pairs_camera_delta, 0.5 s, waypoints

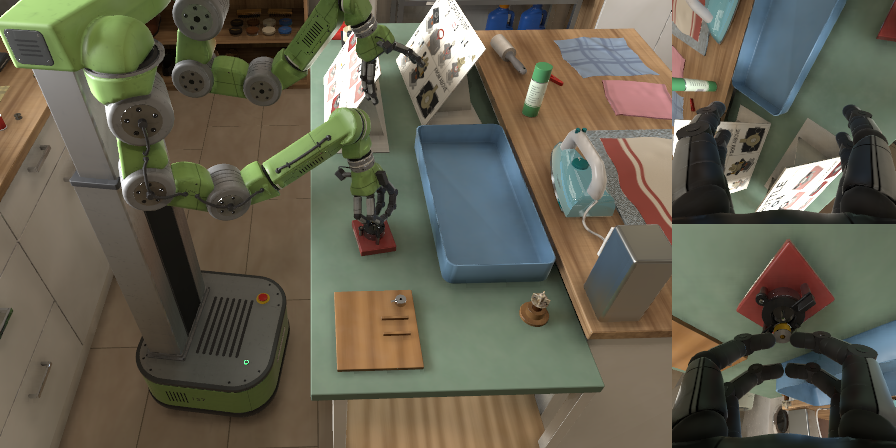R 110 -14 1321, 32 80 51, 55 -60 58, 14, tips 18 -16 131, 18 14 131, -18 8 129, -18 -8 128. L 148 -366 1377, 50 61 62, -78 62 2, 126, tips 18 74 147, 18 -74 147, -18 -74 147, -18 74 147. Camera 1026, 0 -69 -72

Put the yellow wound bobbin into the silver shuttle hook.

R: position x=+0 y=+1 z=+2 rotation rx=+0.3 ry=-0.1 rz=+0.0 grip=-14 thumb thumb_x=+0 thumb_y=+5 thumb_z=-3 index index_x=+0 index_y=-8 index_z=-4 middle middle_x=+0 middle_y=-2 middle_z=-1 ring ring_x=+0 ring_y=+2 ring_z=-1 | L: position x=+0 y=+0 z=-1
